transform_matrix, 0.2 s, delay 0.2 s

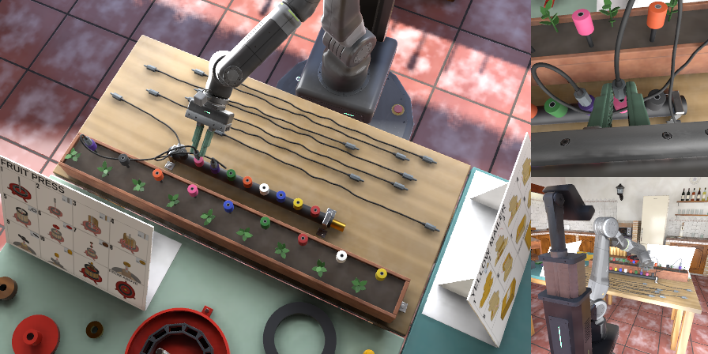R 570 -251 102, 81 -7 -58, -8 -100 0, 14. Base. Camera 1107 189 1519, -34 -16 -92, -36 93 -3
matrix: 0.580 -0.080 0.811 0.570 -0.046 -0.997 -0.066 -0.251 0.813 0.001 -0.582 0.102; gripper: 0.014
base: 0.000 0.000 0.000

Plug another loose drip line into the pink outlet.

matrix: 0.580 -0.080 0.810 0.570 -0.046 -0.997 -0.066 -0.251 0.813 0.001 -0.582 0.082; gripper: 0.000
